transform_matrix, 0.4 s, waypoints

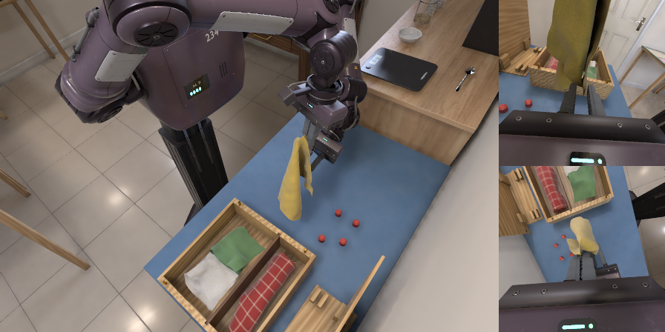R 378 77 366, -4 -21 -98, -99 16 0, 2. L 343 109 180, 4 -96 -29, -98 -10 17, 18. Base. Camera 651 -292 901, -48 34 -80, 69 72 -10
right matrix: -0.159 -0.987 -0.036 0.378 -0.965 0.163 -0.205 0.077 0.209 0.002 -0.978 0.366; gripper: 0.002
left matrix: 0.195 -0.980 0.044 0.343 -0.277 -0.098 -0.956 0.109 0.941 0.174 -0.290 0.180; gripper: 0.018
base: 0.000 0.000 0.000

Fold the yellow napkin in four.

right matrix: -0.166 -0.985 -0.037 0.378 -0.964 0.170 -0.205 0.076 0.208 0.001 -0.978 0.366; gripper: 0.000
left matrix: 0.195 -0.980 0.045 0.343 -0.274 -0.099 -0.956 0.098 0.942 0.175 -0.288 0.176; gripper: 0.015
base: 0.000 0.000 0.001
